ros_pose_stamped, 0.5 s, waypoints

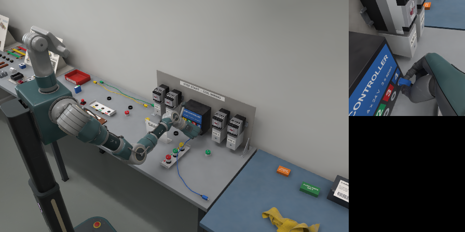R 725 -174 77, 60 31 -73, 27 -95 -17, 0, tips 14 39 123, 15 62 125, 7 45 63, -10 43 55, -22 42 51. Base. Camera -276 -1162 1255, 51 61 -61, 75 -66 -2
pose: {position: {x: 0.7255, y: -0.1737, z: 0.0767}, orientation: {x: -0.926, y: -0.099, z: -0.340, w: 0.131}}
gripper: {position: 0.0000}
thumb: {thumb_x: 0.0135, thumb_y: 0.0390, thumb_z: 0.1232}
index: {index_x: 0.0154, index_y: 0.0625, index_z: 0.1251}
middle: {middle_x: 0.0066, middle_y: 0.0450, middle_z: 0.0628}
ring: {ring_x: -0.0100, ring_y: 0.0434, ring_z: 0.0553}
little: {little_x: -0.0218, little_y: 0.0420, little_z: 0.0507}
base: {forward: 0.0000, left: 0.0000, turn_left: 0.000}

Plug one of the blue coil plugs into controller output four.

pose: {position: {x: 0.7254, y: -0.1696, z: 0.0773}, orientation: {x: -0.924, y: -0.103, z: -0.344, w: 0.131}}
thumb: {thumb_x: 0.0132, thumb_y: 0.0381, thumb_z: 0.1232}
index: {index_x: 0.0162, index_y: 0.0629, index_z: 0.1253}
middle: {middle_x: 0.0064, middle_y: 0.0451, middle_z: 0.0622}
ring: {ring_x: -0.0102, ring_y: 0.0430, ring_z: 0.0559}
little: {little_x: -0.0211, little_y: 0.0411, little_z: 0.0513}
base: {forward: 0.0001, left: 0.0000, turn_left: 0.000}
